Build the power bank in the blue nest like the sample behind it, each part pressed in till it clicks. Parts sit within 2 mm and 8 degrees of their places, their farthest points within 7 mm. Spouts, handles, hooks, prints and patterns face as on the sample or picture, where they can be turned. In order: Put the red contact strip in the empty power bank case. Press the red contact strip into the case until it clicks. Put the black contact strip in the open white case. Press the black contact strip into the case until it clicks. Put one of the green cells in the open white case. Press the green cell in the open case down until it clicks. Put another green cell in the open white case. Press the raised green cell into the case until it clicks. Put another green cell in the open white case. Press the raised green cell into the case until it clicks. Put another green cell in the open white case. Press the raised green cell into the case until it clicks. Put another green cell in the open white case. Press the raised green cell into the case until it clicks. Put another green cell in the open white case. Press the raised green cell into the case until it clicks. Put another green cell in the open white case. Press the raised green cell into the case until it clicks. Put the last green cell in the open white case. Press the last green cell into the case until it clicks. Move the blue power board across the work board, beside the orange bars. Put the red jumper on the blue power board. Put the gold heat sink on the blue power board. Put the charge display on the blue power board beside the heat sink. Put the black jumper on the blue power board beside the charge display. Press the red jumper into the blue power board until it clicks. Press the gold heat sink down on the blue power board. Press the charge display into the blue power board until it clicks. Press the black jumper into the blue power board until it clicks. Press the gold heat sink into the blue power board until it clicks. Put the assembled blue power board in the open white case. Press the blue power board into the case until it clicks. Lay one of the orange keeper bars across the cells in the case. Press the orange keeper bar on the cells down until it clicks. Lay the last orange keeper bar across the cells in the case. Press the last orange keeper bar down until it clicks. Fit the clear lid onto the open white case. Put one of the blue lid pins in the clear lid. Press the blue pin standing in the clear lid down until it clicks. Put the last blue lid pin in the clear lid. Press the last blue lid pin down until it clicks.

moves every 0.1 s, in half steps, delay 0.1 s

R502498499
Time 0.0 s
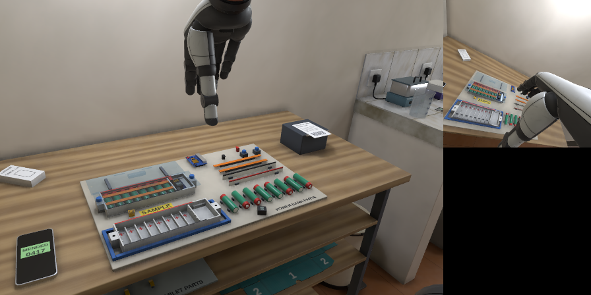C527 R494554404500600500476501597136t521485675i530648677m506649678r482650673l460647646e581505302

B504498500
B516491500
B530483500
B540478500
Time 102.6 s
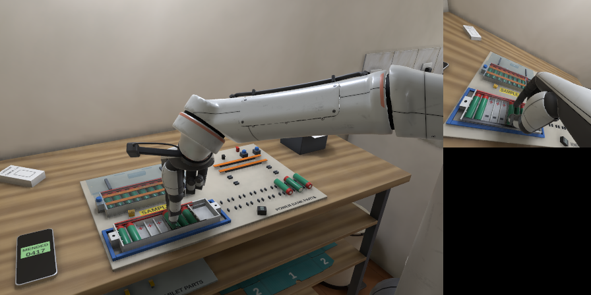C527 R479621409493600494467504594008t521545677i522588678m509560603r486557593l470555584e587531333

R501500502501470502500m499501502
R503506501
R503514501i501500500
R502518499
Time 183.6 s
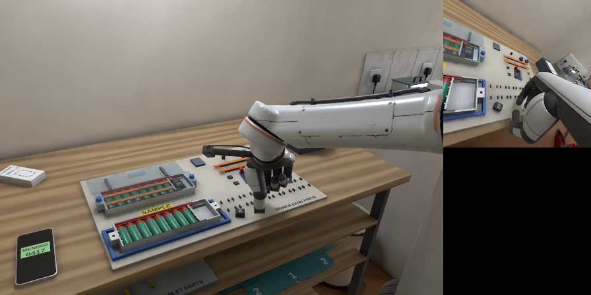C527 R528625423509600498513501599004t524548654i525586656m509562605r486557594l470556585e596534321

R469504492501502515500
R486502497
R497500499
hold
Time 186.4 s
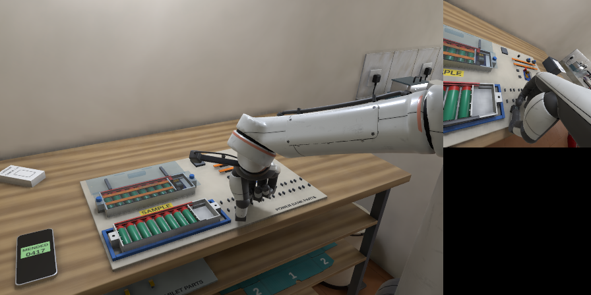C527 R519631422500600499515501599002t524550654i526583657m509562605r486557593l470556584e594533325

Rm500500495r500500496l501501496
Ri501494497m500500495r500500496l501501496
Rr500500496
Rm500500496r500501496l500501497
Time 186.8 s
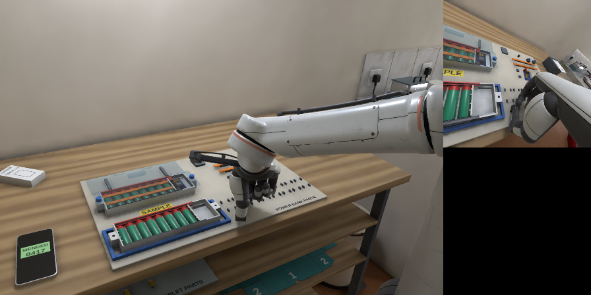C527 R519631422500600499515501599002t525550654i526583657m509562599r486557588l470557579e594533325

Rm500500496r500501496l500501497
R500498500
R501492502500502500500m500500496r499501496l500501497
R502484512499510498500
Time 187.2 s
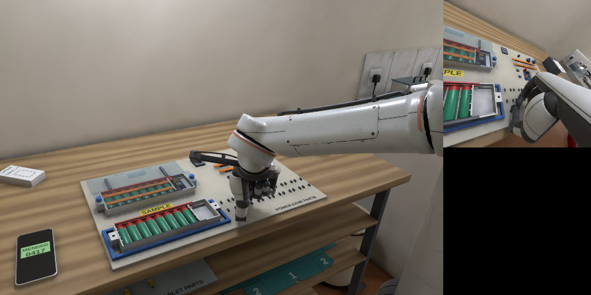C527 R519630422500600499515501599002t525550655i525583657m509562593r486558583l470558575e594533325

R505478526497520499500m500501497r500501497l500501498
R509480548495536498500t500507497m500502498r500502498
R513484565494552496500
R512488574492558496500
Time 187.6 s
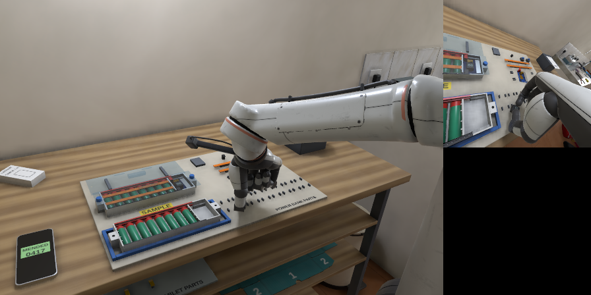C527 R521626430501600496535503593002t524550655i525583657m509564590r486560580l469559573e583531334

R513492576492560496500
R516494579492564496500
R515496577490564497500
R515498577491562499500
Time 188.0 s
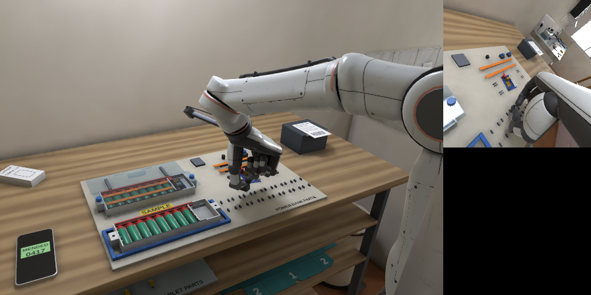C527 R523624444499600490570507571003t524550655i525583657m509564589r486560580l469559572e570532348

R516502575492560501500
R515504565494552500500
R513506555496544499500
R508508535496530501500
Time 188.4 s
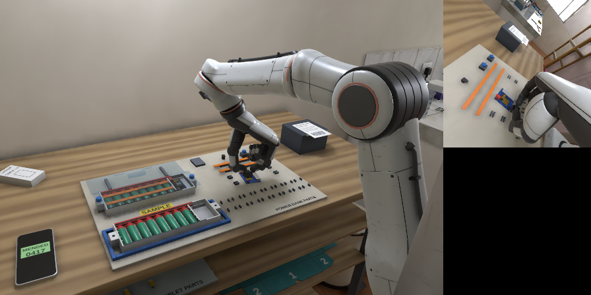C527 R526625461493599485595511529003t524550655i525583657m509564589r486560580l469559572e556541373

R505508519499516503500
R505504507
hold
hold
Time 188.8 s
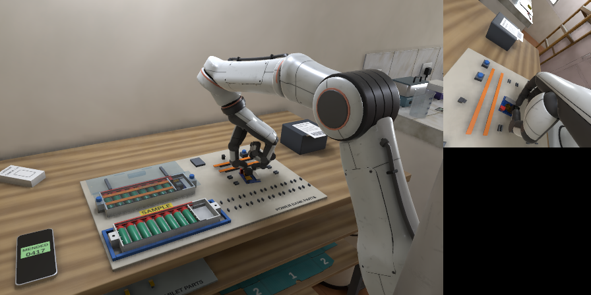C527 R526626465490598484598513518003t524550655i525583657m509564589r486560580l469559572e555543377

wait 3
R501498497
R501496497
hold
hold
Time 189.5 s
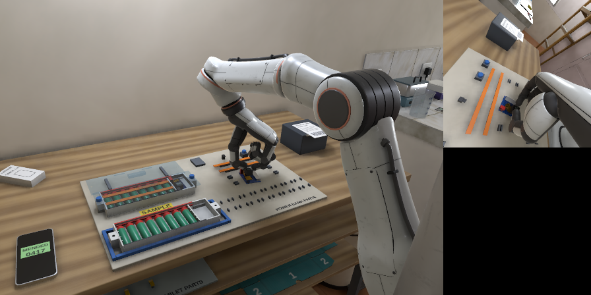C527 R526626465490598485598512518003t524550655i525583657m509564589r486560580l469559572e555543376

hold
R503508497
R503516497499500498500
R502514499
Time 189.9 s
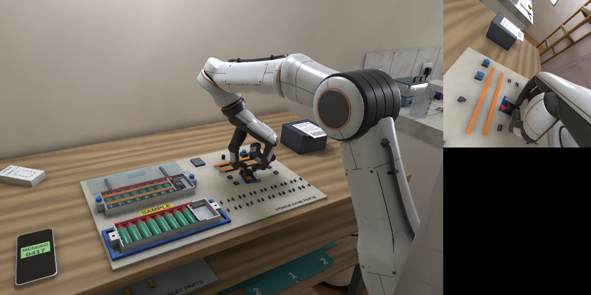C527 R526628465491598484598512518003t524550655i525583657m509564589r486560580l469559572e555543376

R502508499
R505502502
R506498506502500499500
R504498505509498497500
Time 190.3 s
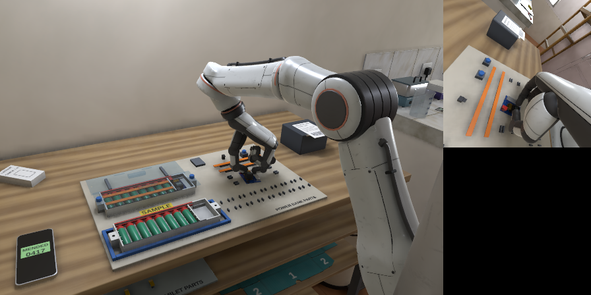C527 R527629465491598484598511518003t524550655i525583657m509564589r486560580l469559572e554543377

R499500498516498492500
R497500492519500489500
R500500494519500489500
R499500492512500493500
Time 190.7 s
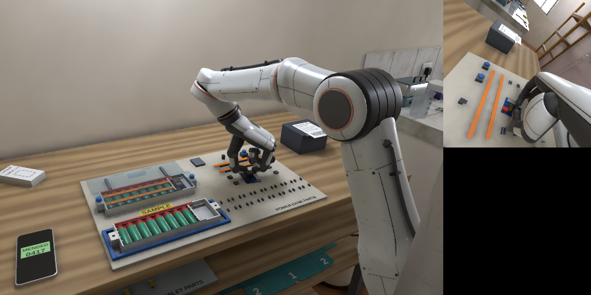C527 R527630466498600496598503520003t524550655i525583657m509564589r486560580l469559572e554542374

R499500492t501505498i500496499
Rt500502499i500499500
Rt500499500i500501500
Rt500498500i500501500
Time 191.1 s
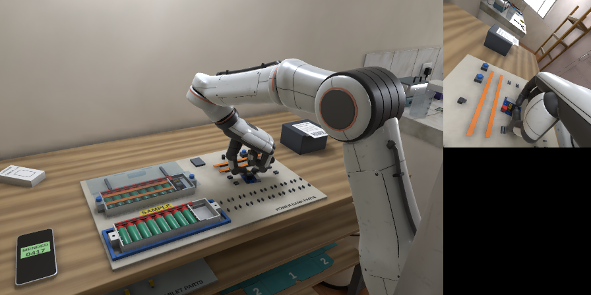C527 R527630465500600500598500520003t524550655i525583657m509564589r486560580l469559572e554541372

Rt500497500i500502500
Rt500499500m500499505r500498503l500499502
Rm500498510r500497509l500499505
Rm500498511r500498508l500498504
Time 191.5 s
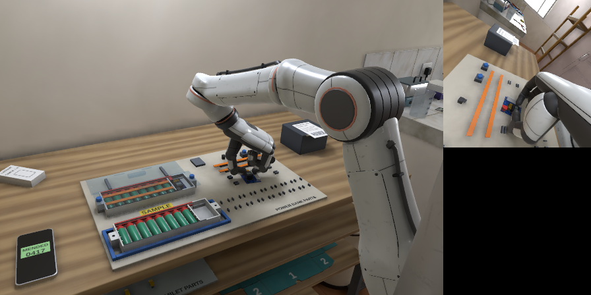C527 R527630465500600499598500520005t524548655i525585657m509563593r486559582l469559574e554541372

Rm500500508l501498507
Rm500499505r500500503l501499504
Rm500500503r500500503l500501504
Rm500500503r500500503l500500502
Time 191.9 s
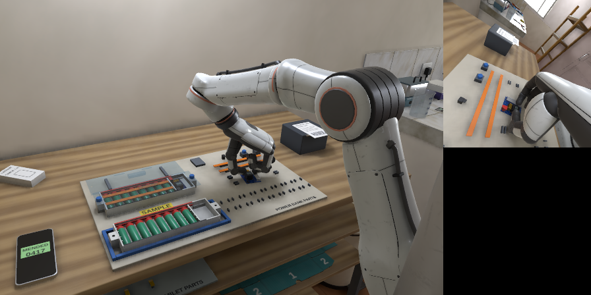C527 R527630465500600499598500520004t524548655i525586657m509561603r486557589l469557581e554541372

R501492497r500500503l500500502
R500486500i500499499r500500503l501498502
R492486513t500503499i500497498m500500499r500500501l501499501
R482488528499502498500t501500500i500499500m499500500r500500501l501499501
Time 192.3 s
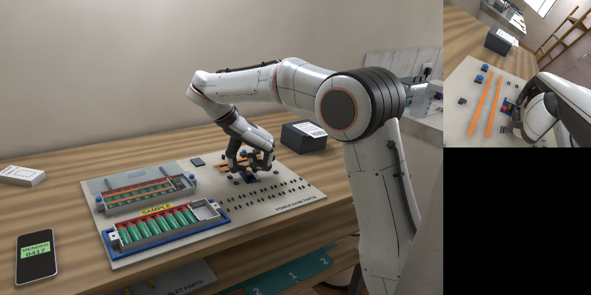C527 R526628466500600500598500520004t524548655i525585657m509561605r486557593l469556584e554541372

R469490545t500502499i500498499m500500499r500500499
R461490557500502500500t500500501i500500501m500501501r500500501
R455490565501502502500
R454492568501502502500
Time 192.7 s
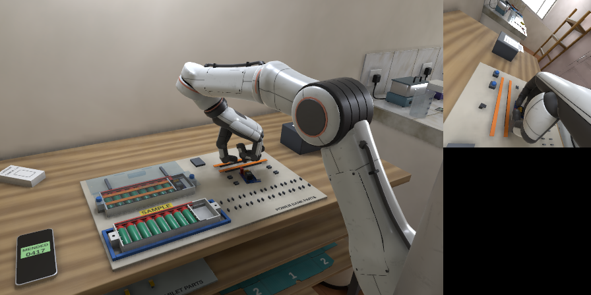C527 R517626478501600499598500518002t524549655i525584657m509562605r486557594l470555584e545551384

R460494561
R467496550t500500499
R478498533503500501500
R488500519
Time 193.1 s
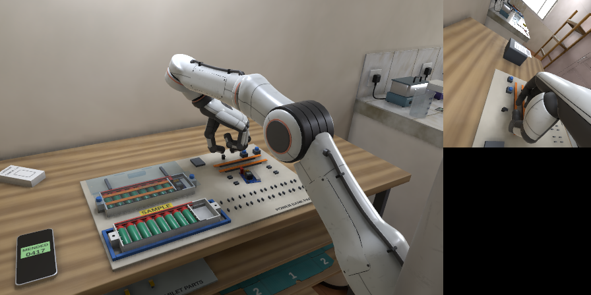C527 R510625489501600498599500517003t524549655i525584657m509562605r486557594l470555584e539562394

R495498508
hold
R502498499501500502500
hold
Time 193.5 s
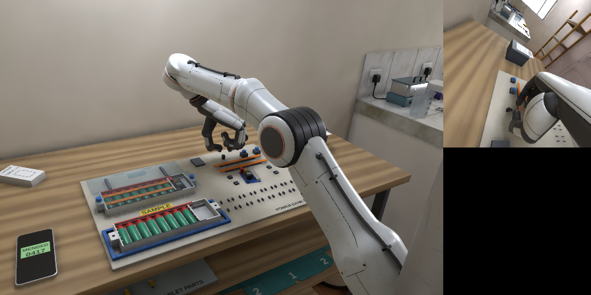C527 R509625491500600499599500517003t524549654i525584657m509562605r486557594l470555584e537566396

R502500499
R501504504
R501510508501502502500
R500514513
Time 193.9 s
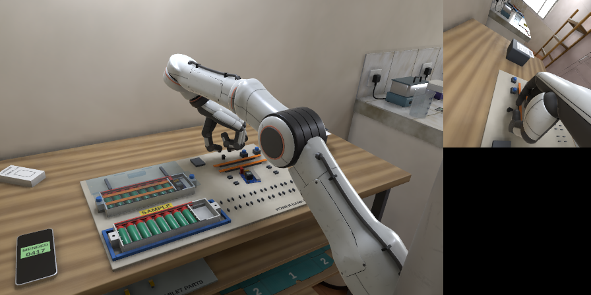C527 R509627492500600499599501516003t524549654i525584657m509562605r486557594l470555584e537567397

R500516513
R500514506
R501512502
R501506497
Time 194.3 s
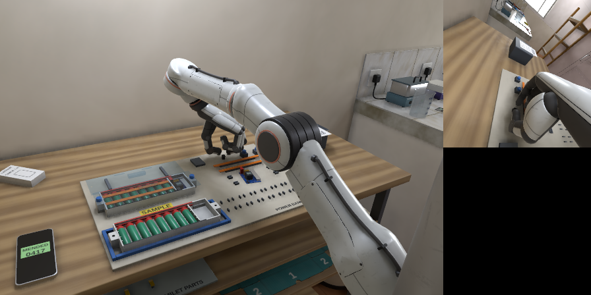C527 R508630494499600499599501516003t524549654i525584657m509562605r486557594l470555584e536570399

hold
hold
Rt500502500i500497499
R502500499t500504500i500494499
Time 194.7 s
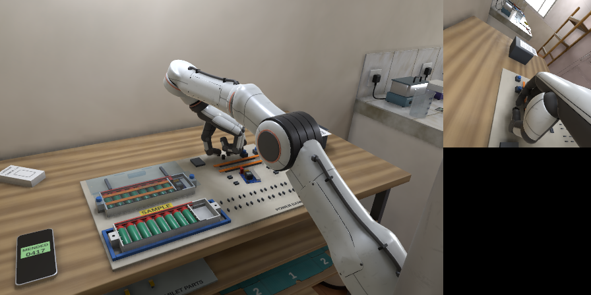C527 R508631493499600499599501516003t524549654i525584657m509562605r486557594l470555584e536570398

hold
Rt500504500i501495500
R504498499i501495500
Rt500503500i501495500
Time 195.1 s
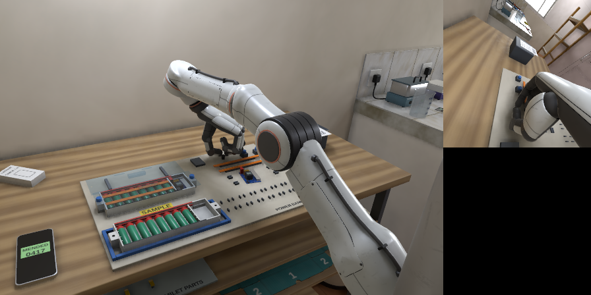C527 R508631493499600499599501516000t524554654i526579657m509562605r486557594l470555584e536570399

Rt500500499i500499499r500500499
Rt500503497i500497497m500500497r500500497l500501498
Rt501505497i501495496m500499495r500500496l501500496
Rr500500496l501501496
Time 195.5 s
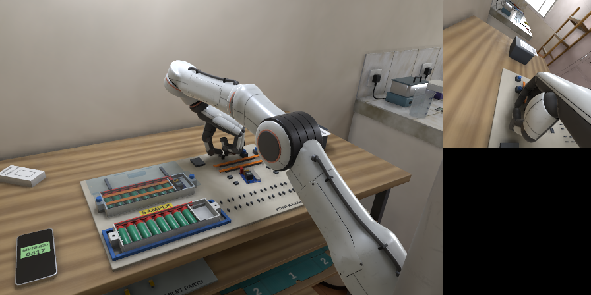C527 R508631493499600499599501516000t524553654i526578657m509562602r486557591l470556582e536570399

Rt501506497m500500495r500500496l501501496
Rm500500495r500500496l501501496
Rm500500496r500501496
Rm500500496r500501496l500501497
